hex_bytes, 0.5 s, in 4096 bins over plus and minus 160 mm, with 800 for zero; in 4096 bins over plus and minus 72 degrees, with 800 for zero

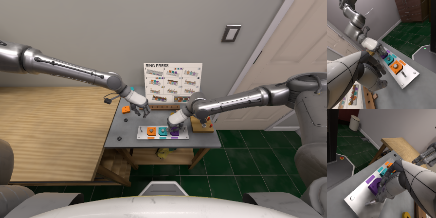R 64 579 319, -1 100 0, -97 -1 -26, 3, tips 18 37 121, 19 65 122, 7 48 68, -11 47 60. L -124 494 376, 0 100 0, -99 0 16, 16, tips 16 -35 134, 26 -67 136, 7 -66 135, -11 -43 72. Base. Head 0 50. Camera 606, 0 77 64, 100 0 0

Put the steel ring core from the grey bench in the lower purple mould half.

8078067C2800800800F017EB71B84C7DC8C8856800800800800800800800800800800800800D7A800800800800800800800800800800800800800800800800800
